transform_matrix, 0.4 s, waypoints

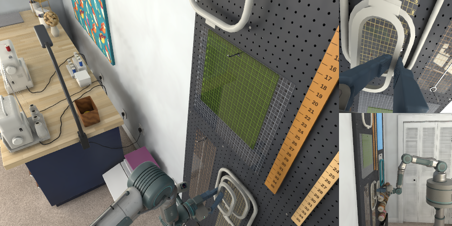R 451 596 1101, 69 72 0, -72 69 0, 11. Camera 386 -44 2148, -18 70 -69, 97 25 1
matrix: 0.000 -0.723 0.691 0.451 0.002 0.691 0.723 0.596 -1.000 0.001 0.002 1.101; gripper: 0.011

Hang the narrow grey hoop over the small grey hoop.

matrix: 0.000 -0.723 0.691 0.474 -0.001 0.691 0.723 0.618 -1.000 0.000 -0.001 1.090; gripper: 0.000
